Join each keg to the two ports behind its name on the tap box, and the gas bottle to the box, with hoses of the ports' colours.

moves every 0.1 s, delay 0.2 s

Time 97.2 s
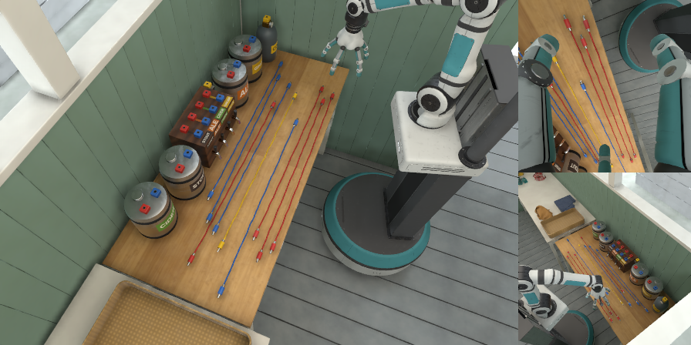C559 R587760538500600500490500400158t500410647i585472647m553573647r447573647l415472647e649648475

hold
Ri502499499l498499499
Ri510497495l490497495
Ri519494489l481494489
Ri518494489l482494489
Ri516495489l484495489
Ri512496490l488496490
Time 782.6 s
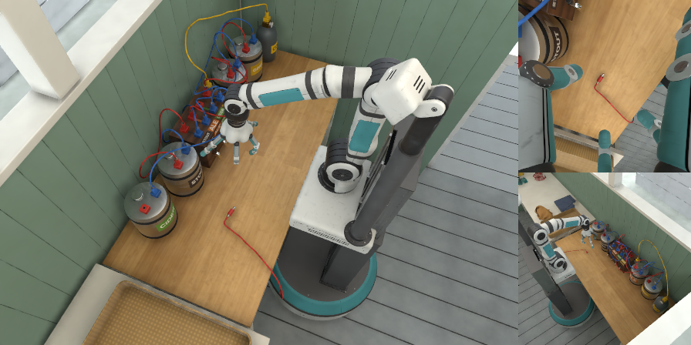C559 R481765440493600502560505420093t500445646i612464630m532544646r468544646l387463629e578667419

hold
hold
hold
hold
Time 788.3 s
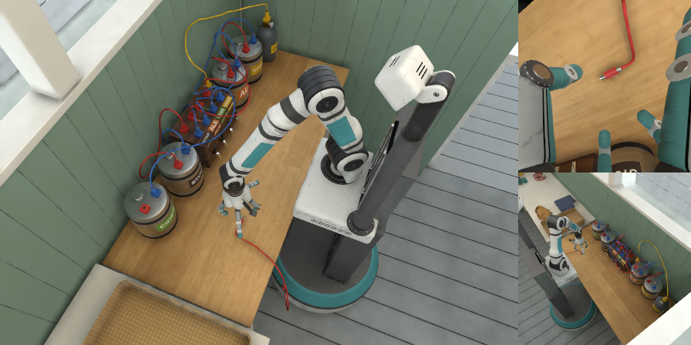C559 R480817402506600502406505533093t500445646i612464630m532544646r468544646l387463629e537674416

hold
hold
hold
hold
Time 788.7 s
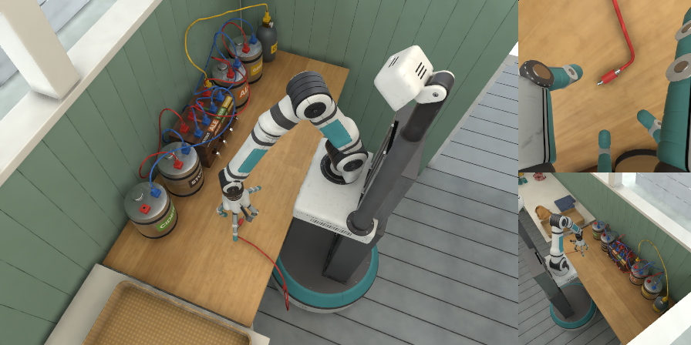C559 R479824402506600502408505540093t500445646i612464630m532544646r468544646l387463629e532677415

Rt500502500i501499499m499498500r501499500
Rt500505500m497496500r503496500
Rt500509500m495493500r505493500
Rt500510500i501500499m494491500r507491500
Rt500511500m493490500r507490500
Rt500511500m493490500r507490500
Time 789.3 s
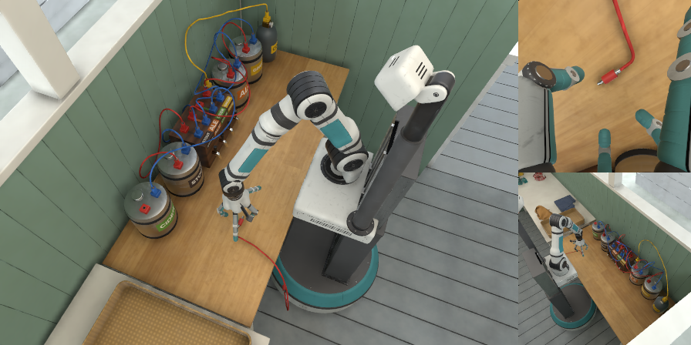C559 R479824402506600502408505539082t500452647i612463630m529540647r471540646l387463629e532677415

Rt500512500m493490500r507491500
Rt500512500m493490500r507491500
Rt500511500m493490500r507490500
Rt500508500m495494500r505493500
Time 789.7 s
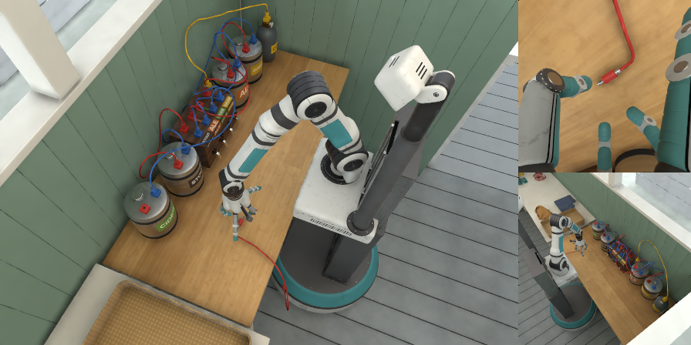C559 R479824402506600502408505539058t500464647i611464631m522530647r478530647l387463629e532677415

Rt500510496i500500499m494493497r505492497l501500501
Rt500501500i502499498m499499500r501499500l500500499
Rt500501500m499498500r502498500
Rt500507497i502499498m496493497r505494497l501500500
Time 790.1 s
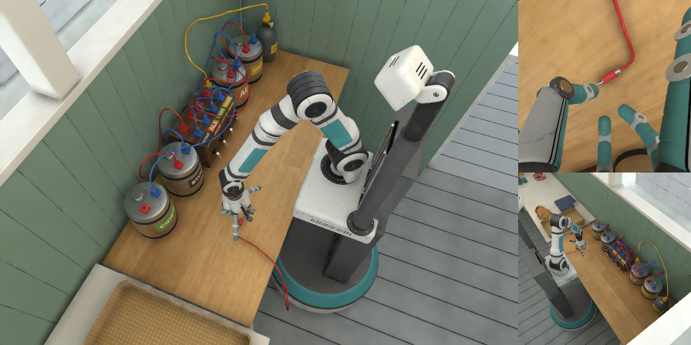C559 R479824402506600502408505539031t500478645i610464632m514520646r486520646l388463630e532677415

Rt500523487i498501502m488482489r513483489l502501501
Rt500499502i501500499m500500501r500500501l496499497
Rt500502500i500500499m498497499r502497499l497499497
Rt500486508i503499497m506509506r494509506l497499497
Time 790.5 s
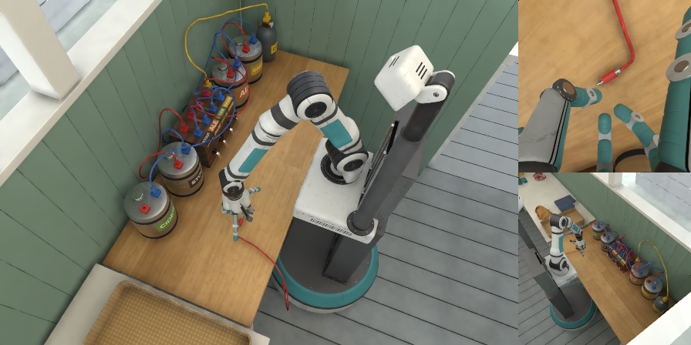C559 R479824402506600502408505539016t500485642i611464631m510513643r490514643l392465634e532677415

Ri504499497m504506503l496499496
Ri503499498r496505503l493498494
Ri503499497
R501502500
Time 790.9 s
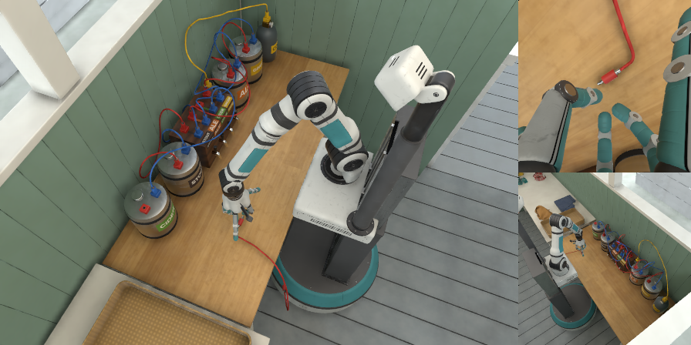C559 R479824402506600502408505539026t500479646i611464631m512517646r488517646l393465634e532677415

R500514496503500501500l497499497
R499528493506501502500
R499536493506501502500
R500536495504500501500
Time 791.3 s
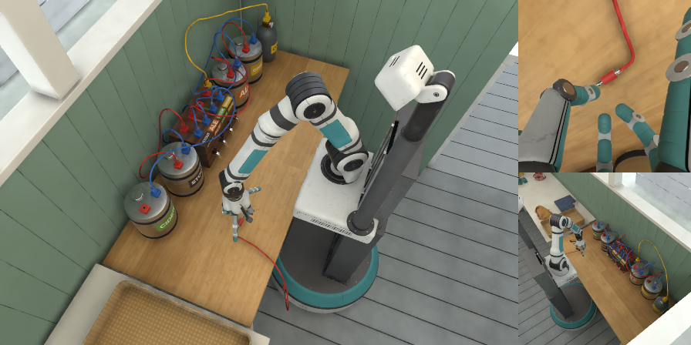C559 R479828401506600505408503540029t500477647i611464631m513518646r487518646l388464630e527680412

R501532498
R501526500
R501515501
hold
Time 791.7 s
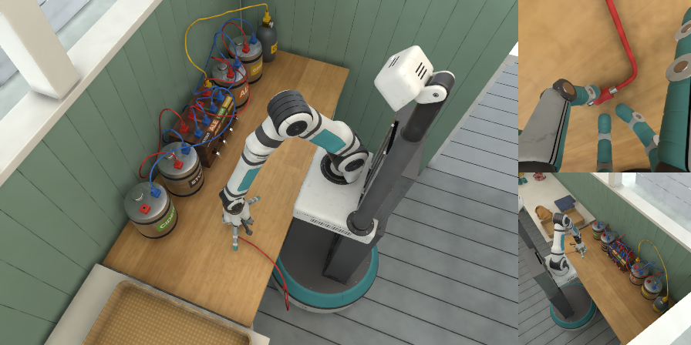C559 R478843399505599510408500540029t500477647i611464631m514518646r487518646l388464630e516689407

hold
Rt500502500r501499500l499499499
Rt500505500m498498501r503496500
hold
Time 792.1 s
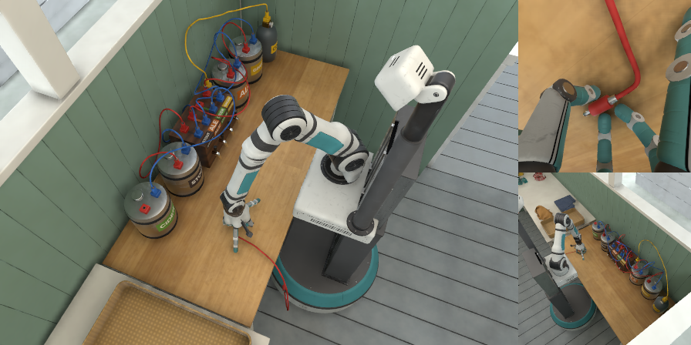C559 R478845399504599509408500540028t500477647i611464631m513518646r487518646l388464630e516690407

Rt500505500m498497501r503496500
Rt500505500m498497501r503496500
Rt500501500m498497501r503496500
Rm498496500r500500499
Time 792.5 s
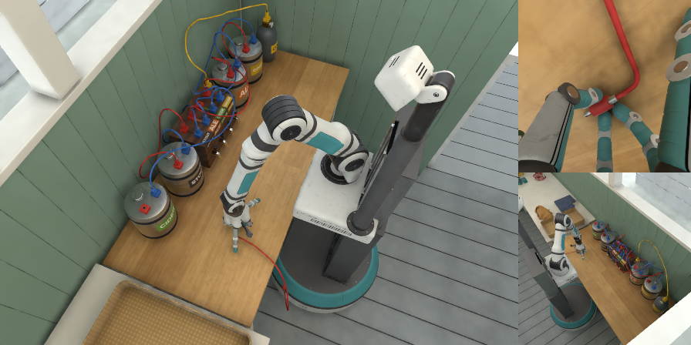C559 R478845399504599509408500540019t500483647i611464631m510515646r490514647l387463629e516690407

R502501501t500508496i501500499m497495497r504494496
Rt500523486i499500501m490486490r511484488l502501502
Rt500535474i496501503m484478480r518475479l505502505
Rt500536470i494502505m483474477r518473476l507503506
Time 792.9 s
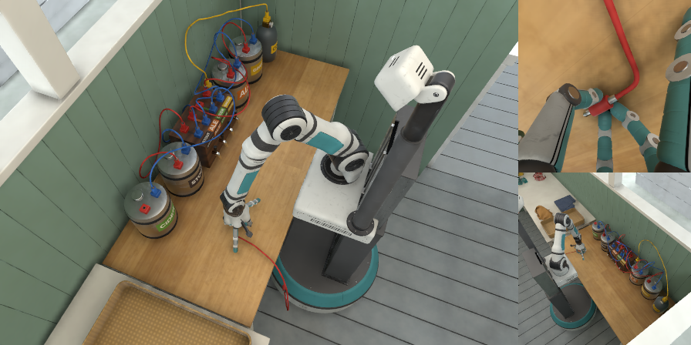C559 R478845399504599509408500540016t500483647i611464631m509513646r491513646l387463629e516690407

Ri493502506m484474477l507502506
Ri494502505r516472476l506502505
Ri494502505l506502505
hold
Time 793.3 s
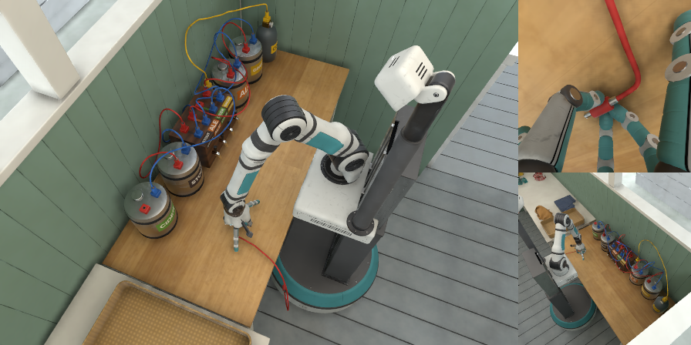C559 R479845399504599509408500540013t500486646i605466636m507513645r493513645l394466635e516690406

Ri497501502l493498493
Rt500534472i498501501l493498494
Ri499500501l493498494
Rl494498494
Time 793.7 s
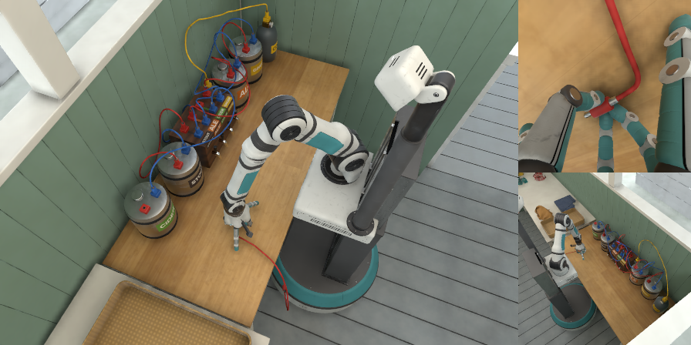C559 R478845399504599509408500540013t500486646i602467638m507513645r493513645l396466637e515690407

Rr515472477
hold
Ri500501500
hold
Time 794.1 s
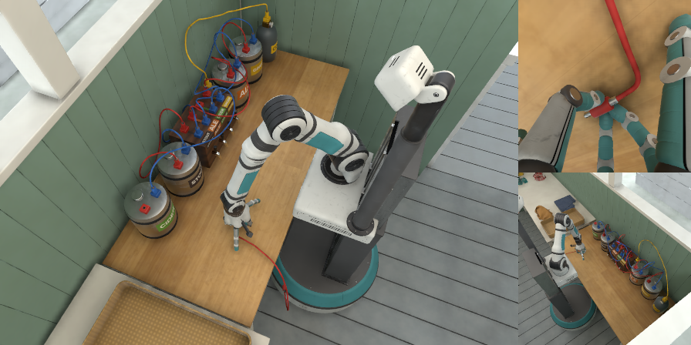C559 R478845399504599509408500540013t500486646i602466638m507513645r493513646l389464630e515690407

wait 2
R499490501
R496479503500500500500
R491462505496500500500
R488448505492502500500
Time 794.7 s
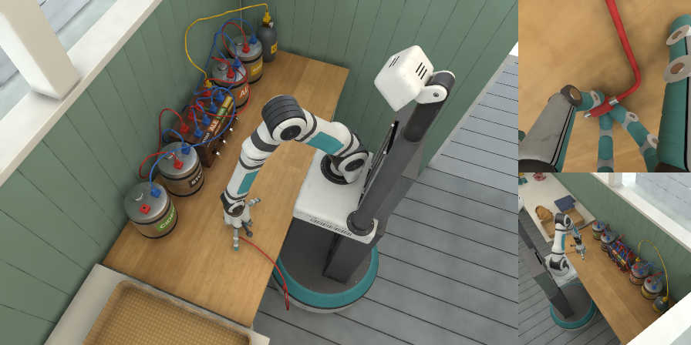C559 R478844399505599509408500540013t500486646i603467638m507513645r493513646l388464629e516689407

R487439498492509507500
R489437489493516515500
R490436481491522520500
R489435478487525522500
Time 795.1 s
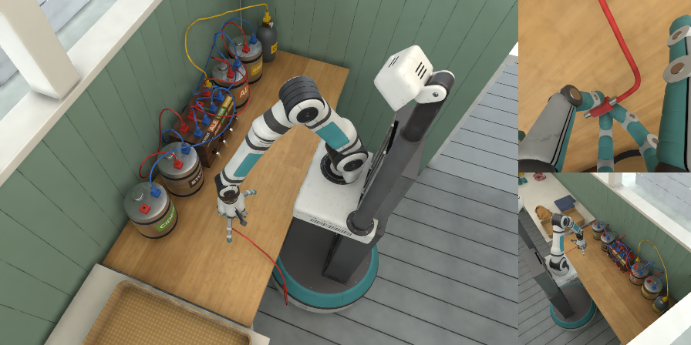C559 R472821399498600500412498548013t500486646i603467638m507513645r493513646l388464629e536675415

R485434477485523523500
R481434477484517524500
R475436478484509527500
R469440481486503529500
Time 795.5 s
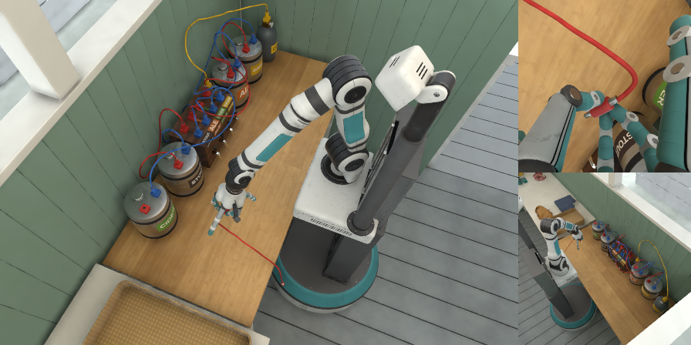C559 R465793389463592488436484575013t500486646i603467638m507513645r493513646l388464629e563667422

R463449485488501528500
R460459488489501526500
R460468491490503524500
R465478495492506519500
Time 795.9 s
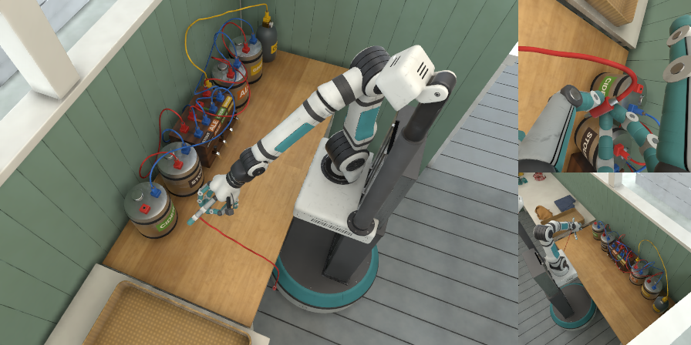C559 R453771382433571476447477582013t500486646i603467638m507513645r493513646l388464629e572667425

R472488499493510514500
R476493501492513511500
R475496502492516510500
R466498505493521512500
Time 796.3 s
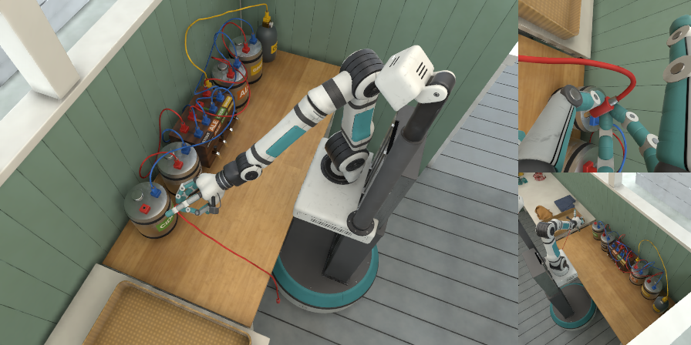C559 R435760379413544478464475590013t500486646i603467638m507513645r493513646l388464629e562667421

R458502508492525515500
R453508514487525517500
R452514517483523517500
R457528517484516514500
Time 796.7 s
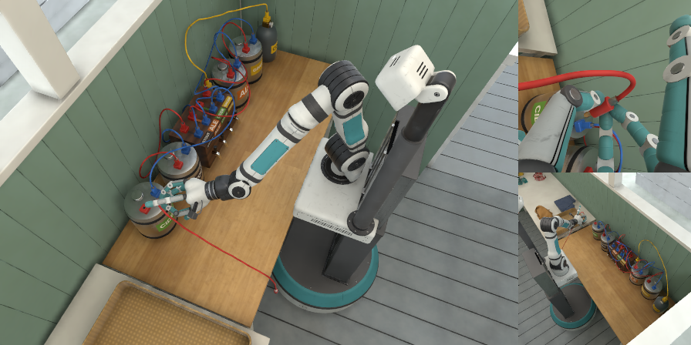C559 R422759382404528499493481598013t500486646i603467638m507513645r493513646l388464629e548671414

R466540513487508509500
R474543509493502505500
R481537505
R487529503
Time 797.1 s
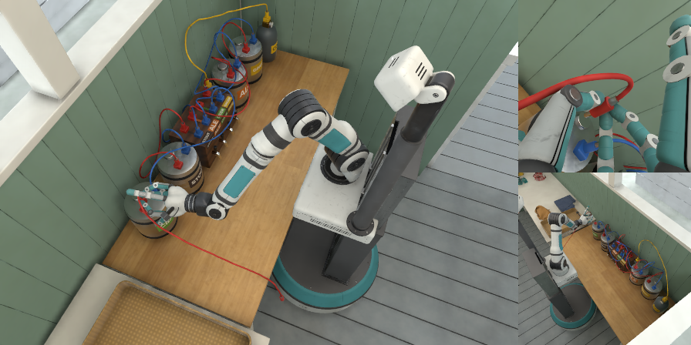C559 R402773389402511518519505598013t500486646i603467638m507513645r493513646l388464629e520687403

R491520502
R496510501
hold
hold
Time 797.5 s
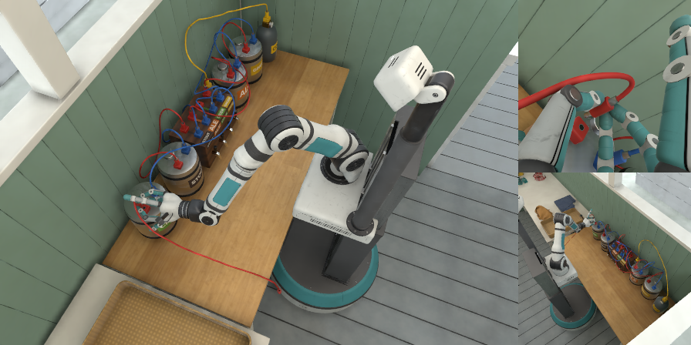C559 R397784390402510518518505598013t500486646i603467638m507513645r493513646l388464629e513694401

hold
hold
hold
hold
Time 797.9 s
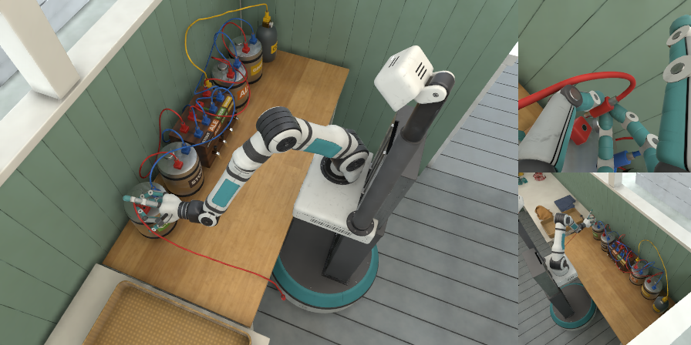C559 R396785390402510518518505598013t500486646i603467638m507513645r493513646l388464629e512695401

hold
hold
hold
hold
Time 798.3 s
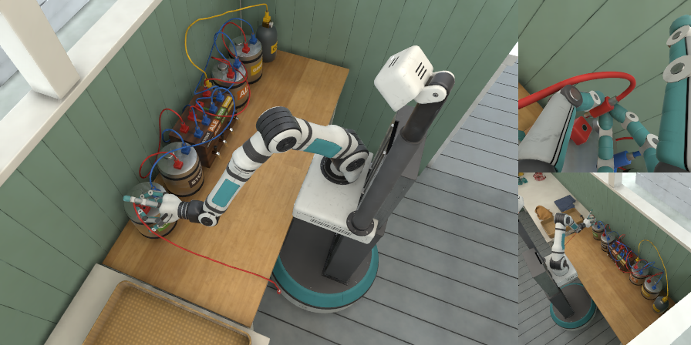C559 R396785390402510518518505598013t500486646i603467638m507513645r493513646l388464629e512695401

hold
hold
hold
hold
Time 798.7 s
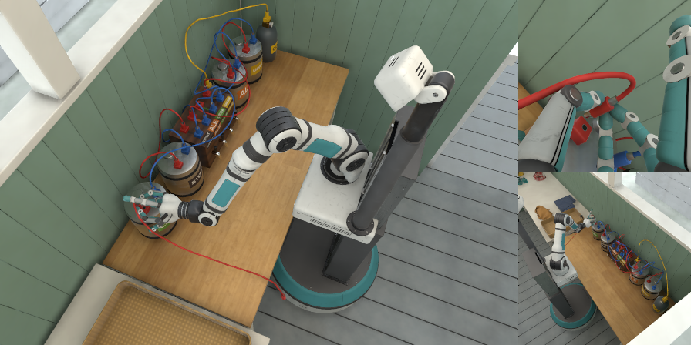C559 R396785390402510518518505598013t500486646i603467638m507513645r493513646l388464629e512695401

hold
hold
hold
hold
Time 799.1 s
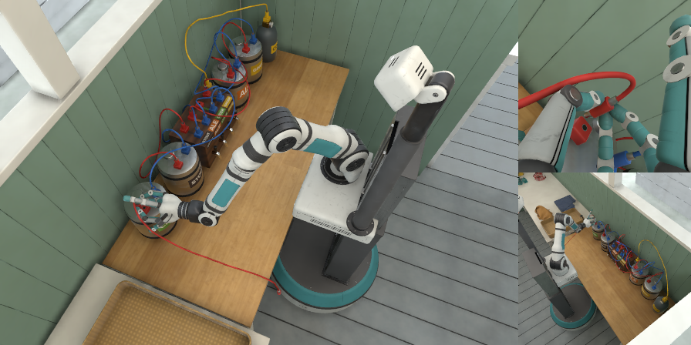C559 R396785390402510518518505598013t500486646i603467638m507513645r493513646l388464629e512695401

hold
hold
hold
hold
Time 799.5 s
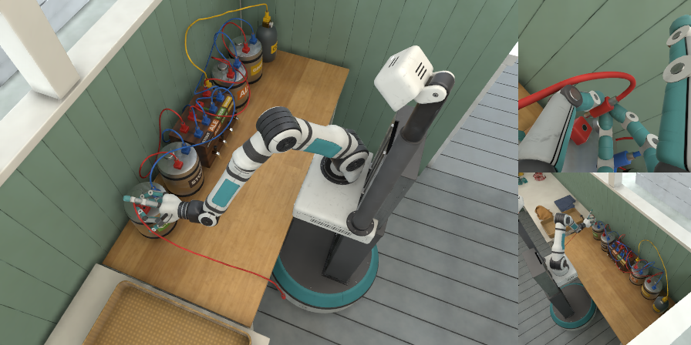C559 R396785390402510518518505598013t500486646i603467638m507513645r493513646l388464629e512695401

hold
hold
hold
hold
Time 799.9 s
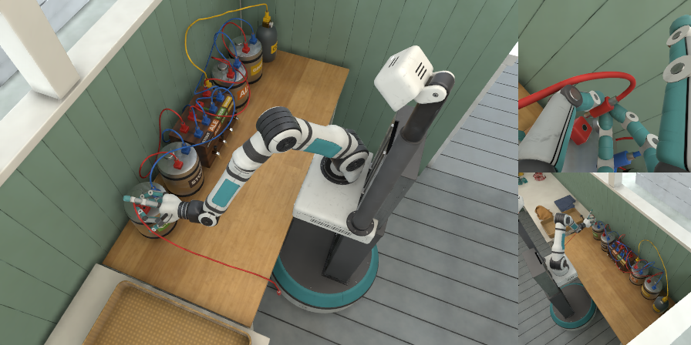C559 R396785390402510518518505598013t500486646i603467638m507513645r493513646l388464629e512695401

hold
hold
hold
hold
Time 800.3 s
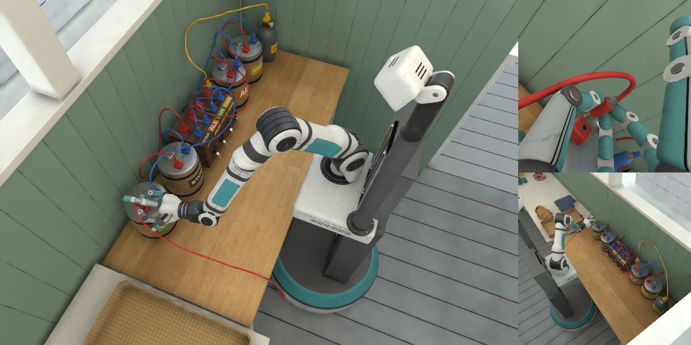C559 R396785390402510518518505598013t500486646i603467638m507513645r493513646l388464629e512695401

hold
hold
hold
hold
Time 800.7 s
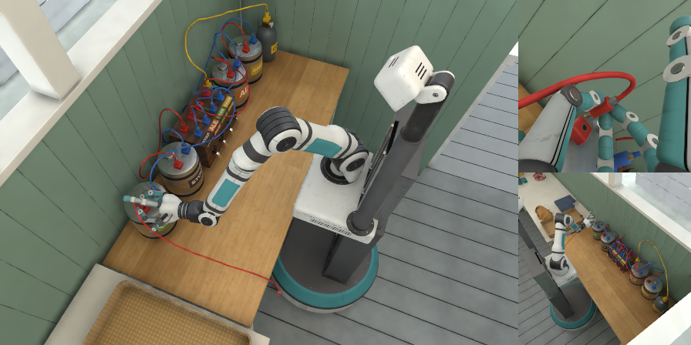C559 R396785390402510518518505598013t500486646i603467638m507513645r493513646l388464629e512695401

hold
hold
hold
hold
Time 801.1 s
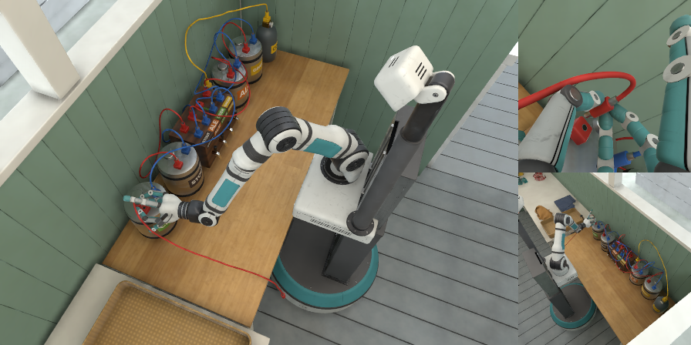C559 R396785390402510518518505598013t500486646i603467638m507513645r493513646l388464629e512695401

hold
hold
hold
hold
